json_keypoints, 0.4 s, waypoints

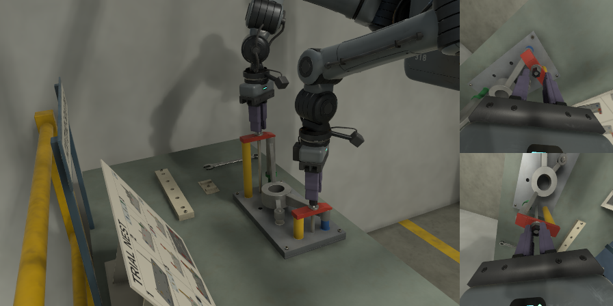R 492 -217 230, 0 0 -100, 87 50 0, 16. L 468 16 136, 0 0 -100, 70 71 0, 30. Camera 919 677 587, -32 -86 -40, -92 38 -6
{"right": {"points": [492.5, -217.3, 350.0, 476.7, -226.1, 230.0, 508.0, -208.0, 230.0]}, "left": {"points": [467.6, 16.1, 255.9, 485.4, 34.0, 135.9, 450.1, -1.6, 135.9]}}

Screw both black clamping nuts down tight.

{"right": {"points": [492.4, -217.8, 348.8, 483.3, -222.8, 228.8, 501.6, -212.2, 228.9]}, "left": {"points": [467.1, 15.7, 235.4, 485.2, 33.7, 115.5, 449.8, -1.9, 115.3]}}
